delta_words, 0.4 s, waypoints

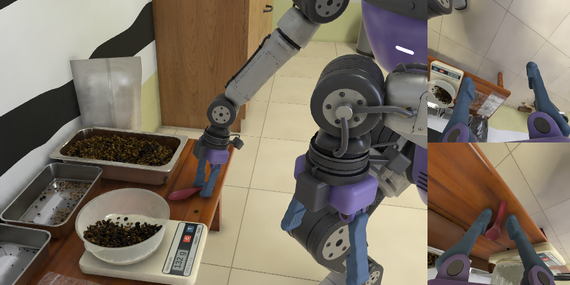R -30 617 836, -24 96 -10, 40 0 -92, 29. L 136 378 383, 0 100 0, 54 0 -84, 100. Camera 636, 0 51 86, 100 1 0

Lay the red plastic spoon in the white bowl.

R down 1 tipaway 0 close 21 L right 0
